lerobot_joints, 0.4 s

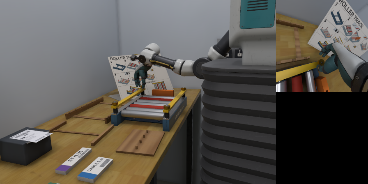R joints 31 -4 74 -23 -73 32, 605 -247 110, 1 0 -100, 87 -50 1, 38, tips 14 20 124, 24 73 125, 6 73 125, -10 41 64, -22 40 57. Torso joints 409. Base. Camera -96 908 380, 52 -83 -22, -85 -52 -4
{"j1.pos": 31.5, "j2.pos": -4.5, "j3.pos": 74.2, "j4.pos": -23.4, "j5.pos": -72.7, "j6.pos": 31.6, "grip.pos": 40, "thumb_x.pos": 14.2, "thumb_y.pos": 19.7, "thumb_z.pos": 124.2, "index_x.pos": 24.0, "index_y.pos": 72.8, "index_z.pos": 125.5, "middle_x.pos": 6.1, "middle_y.pos": 72.9, "middle_z.pos": 125.2, "ring_x.pos": -10.1, "ring_y.pos": 40.9, "ring_z.pos": 63.6, "little_x.pos": -21.7, "little_y.pos": 39.7, "little_z.pos": 57.2, "t1.pos": 409.0, "forward.pos": 0.0, "left.pos": 0.0, "turn_left.pos": 0.0}

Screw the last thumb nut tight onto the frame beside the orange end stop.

{"j1.pos": 35.4, "j2.pos": 0.0, "j3.pos": 68.6, "j4.pos": -13.3, "j5.pos": -66.9, "j6.pos": 21.4, "grip.pos": 36, "thumb_x.pos": 15.2, "thumb_y.pos": 23.8, "thumb_z.pos": 124.7, "index_x.pos": 24.0, "index_y.pos": 72.6, "index_z.pos": 125.5, "middle_x.pos": 6.1, "middle_y.pos": 72.8, "middle_z.pos": 125.7, "ring_x.pos": -10.1, "ring_y.pos": 39.7, "ring_z.pos": 65.8, "little_x.pos": -21.5, "little_y.pos": 39.7, "little_z.pos": 58.5, "t1.pos": 409.0, "forward.pos": 0.0, "left.pos": 0.0, "turn_left.pos": 0.0}
